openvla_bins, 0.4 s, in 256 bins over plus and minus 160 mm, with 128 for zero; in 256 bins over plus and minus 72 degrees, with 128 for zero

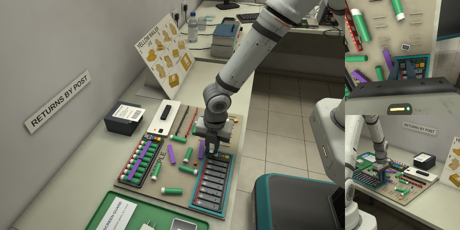R 138 119 786, 5 75 66, 94 18 -28, 19. Base. Camera 1408, -5 -75 -66

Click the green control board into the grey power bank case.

129 125 124 128 128 128 43 128 128 128
